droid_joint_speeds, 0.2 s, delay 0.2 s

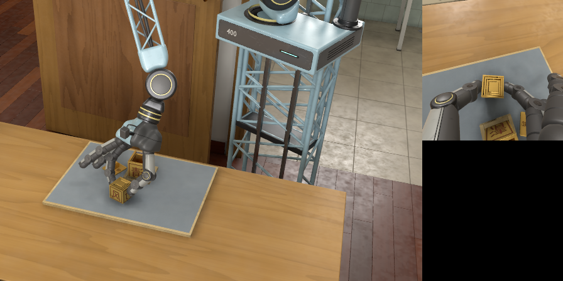R joints 34 58 37 126 33 -36 29, 694 -1 57, 53 2 -85, 10 -99 4, 38, tips 0 -31 175, 30 115 165, 0 30 177, -30 115 165. Torso joints 613. Camera 1535 868 1005, -68 -48 -55, -62 78 7

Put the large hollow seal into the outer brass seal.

[0.30, -0.34, 0.09, 0.33, -0.23, 0.26, -0.09, 0.85, 0.000, 0.000, 0.000, 0.000, -0.024, 0.017, 0.000, 0.000, 0.000, 0.000, -0.022, 0.016, 0.000]
